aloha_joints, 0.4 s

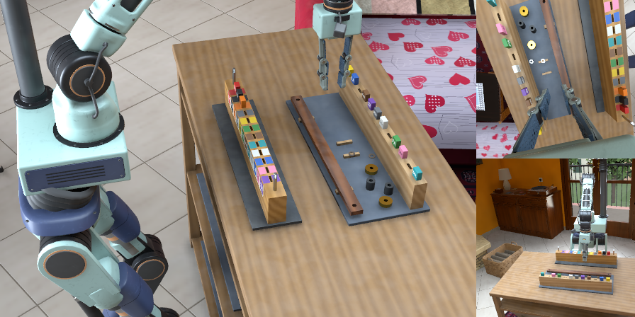R joints -14 39 -9 81 3 62 -85, 596 68 180, -1 -5 -100, -100 0 1, 30. Torso joints 386. Base. Camera 57 -1341 1169, 17 76 -63, 97 -23 -1
[-0.245, 0.680, -0.157, 1.405, 0.058, 1.075, -1.480, 0.22, 0.386, 0.000, 0.000, 0.000]

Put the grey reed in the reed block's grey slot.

[-0.112, 0.928, -0.118, 0.979, 0.093, 1.233, -1.573, 0.22, 0.386, 0.000, 0.000, 0.000]
